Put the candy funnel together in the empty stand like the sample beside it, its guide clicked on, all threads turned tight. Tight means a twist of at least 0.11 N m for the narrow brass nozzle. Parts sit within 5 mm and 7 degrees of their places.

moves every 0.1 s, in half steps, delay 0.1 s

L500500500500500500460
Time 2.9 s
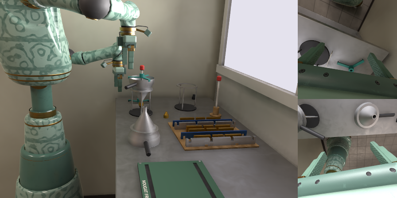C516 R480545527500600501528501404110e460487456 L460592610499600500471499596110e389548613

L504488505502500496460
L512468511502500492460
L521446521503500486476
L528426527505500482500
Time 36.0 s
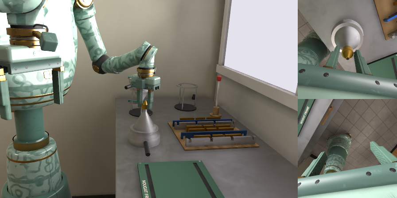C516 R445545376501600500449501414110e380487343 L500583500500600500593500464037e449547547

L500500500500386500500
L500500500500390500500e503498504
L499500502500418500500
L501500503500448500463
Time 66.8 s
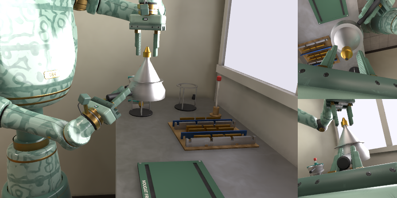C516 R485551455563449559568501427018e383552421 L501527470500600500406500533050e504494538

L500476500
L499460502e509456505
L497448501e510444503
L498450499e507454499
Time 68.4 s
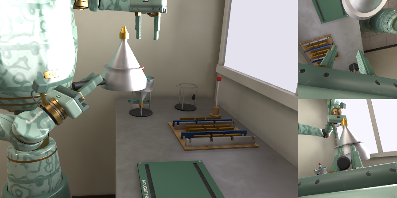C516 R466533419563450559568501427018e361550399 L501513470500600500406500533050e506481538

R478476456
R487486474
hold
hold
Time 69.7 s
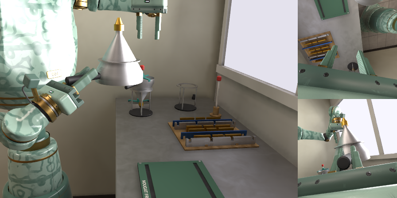C516 R467530416560448561572501431018e364549394 L502513476500600500404500528050e504481544

R499498502 B506506547
B507507553
B508508558
B508508563
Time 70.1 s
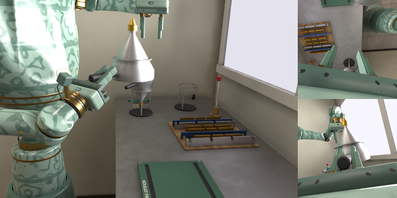C516 R479530428550448569581501442018e379549392 L504513492500600500401500514050e497481560

B509508568
B510509572
B510510574
B510510578
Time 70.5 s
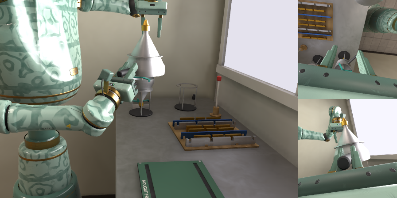C516 R493530451533448579593501462018e408549393 L503513520500600500400500491050e477481587

B510510580
B510510581
B510511582
B511511581
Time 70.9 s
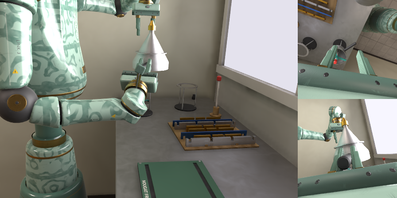C516 R501530475515448584599501483018e428549398 L497513544500600500405500470050e460481601

B511510581
B510510579
B510510576
B510509573
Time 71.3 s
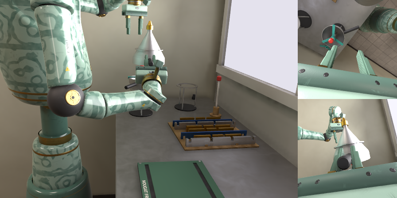C516 R504530508491448585599501511018e457549415 L480513572500600500417500444050e426481618

B509509571
B508508567
B508508561
B508507556
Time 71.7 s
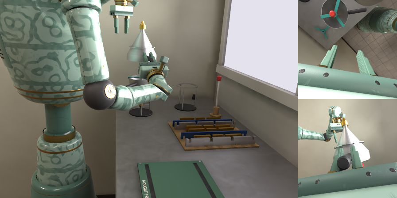C516 R501530529475448582595501530018e470549427 L465513588500600500429500430050e406481623

B507506551
B506505544
B505505537
B504504530
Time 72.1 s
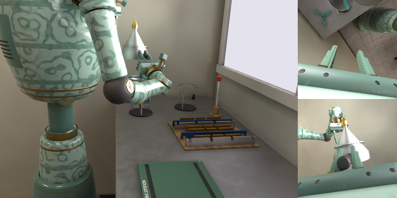C516 R494530548461448576589501546018e482549443 L449513600500600500442500418050e383481624

B503503523
B502502516
B501501508
hold
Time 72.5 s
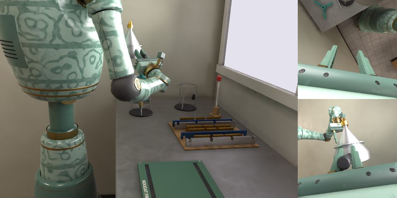C516 R490530555456448574586501551018e485549448 L442513604500600500448500415050e377481623

hold
R502496501508502490500
R505496503514506478500
R511496506521510466500
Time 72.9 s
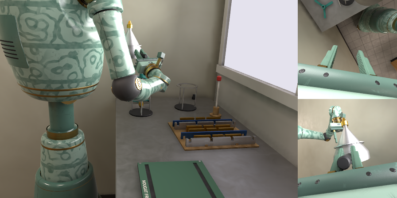C516 R491530555455449573586497551018e486549449 L442513604500600500448500415050e377481623

R516494509527514455500
R522494514529516447500
R526496519528516445500
R533500523526516444500
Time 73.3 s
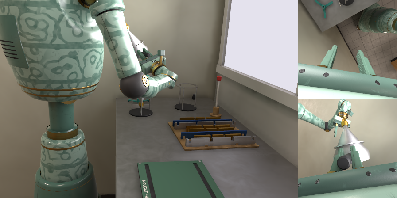C516 R495530557443455569581454537018e495546456 L442513604500600500448500415050e377481623

R540502527526518441500
R544502531524518440500
R548502533522516439500
R551504535520516438500
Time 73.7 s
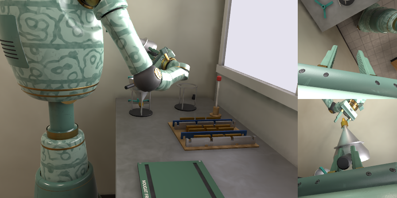C516 R504530564435473571553417517018e506541462 L442513604500600500448500415050e377481623

R557504538520516438500
R560504540518516439500
R560504540516516438500
R560504540514518437500
